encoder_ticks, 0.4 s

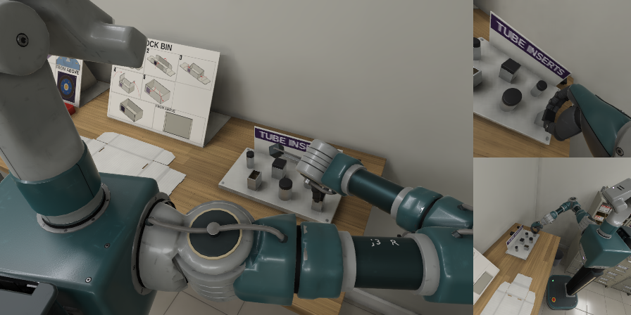R joints 100 87 -117 132 -139 66 -100, 431 -319 930, 2 1 -100, 93 -36 1, 19, tips 14 28 124, 23 62 125, 6 63 124, -10 42 56, -22 42 51. Torso joints 702. Base. Camera -167 -248 1567, 73 17 -66, 19 -98 -4
3189,3040,713,3550,464,2794,912,19,14,28,124,23,62,125,6,63,124,-10,42,56,-22,42,51,702,0,0,2048

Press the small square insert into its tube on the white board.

3175,3036,703,3543,448,2781,925,4,18,56,113,21,47,119,6,51,120,-10,41,57,-22,42,51,701,0,0,2048
